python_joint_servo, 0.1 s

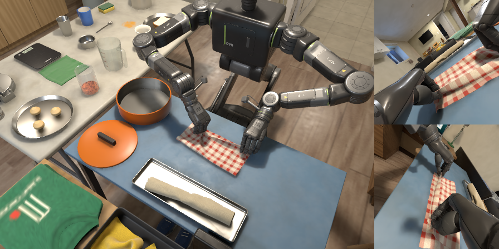R joints 86 25 -85 96 79 -54 -3, 492 40 782, 0 -1 -100, 29 96 0, 0, tips 14 38 124, 20 49 125, 3 47 125, -13 47 122, -27 49 109. L joints 95 67 -115 132 -1 -62 100, 499 243 786, 43 -1 -90, -90 2 -43, 0, tips 15 -44 125, 20 -54 127, 3 -46 126, -12 -47 121, -28 -49 109. Torso joints 179. Base. Camera 1166 395 1691, -55 -35 -76, -54 84 0
right.servo_j([1.505, 0.435, -1.488, 1.678, 1.387, -0.935, -0.054])
right.gripper.move(0.000)
right.move_thumb(0.014, 0.038, 0.124)
right.move_index(0.020, 0.049, 0.125)
right.move_middle(0.003, 0.047, 0.125)
right.move_ring(-0.013, 0.047, 0.122)
right.move_little(-0.027, 0.049, 0.109)
left.servo_j([1.659, 1.164, -2.013, 2.299, -0.021, -1.087, 1.742])
left.gripper.move(0.000)
left.move_thumb(0.015, -0.044, 0.125)
left.move_index(0.020, -0.054, 0.127)
left.move_middle(0.003, -0.046, 0.126)
left.move_ring(-0.012, -0.047, 0.121)
left.move_little(-0.028, -0.049, 0.109)
torso.move(0.179)
base.move(0.000, 0.000, 0.000)

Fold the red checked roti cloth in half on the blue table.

right.servo_j([1.495, 0.443, -1.492, 1.682, 1.383, -0.931, -0.060])
right.gripper.move(0.003)
right.move_thumb(0.016, 0.033, 0.124)
right.move_index(0.021, 0.058, 0.126)
right.move_middle(0.004, 0.059, 0.126)
right.move_ring(-0.013, 0.061, 0.123)
right.move_little(-0.029, 0.064, 0.110)
left.servo_j([1.652, 1.163, -2.014, 2.298, -0.028, -1.087, 1.745])
left.move_thumb(0.015, -0.039, 0.124)
left.move_index(0.021, -0.057, 0.125)
left.move_middle(0.003, -0.058, 0.125)
left.move_ring(-0.013, -0.059, 0.122)
left.move_little(-0.029, -0.062, 0.110)
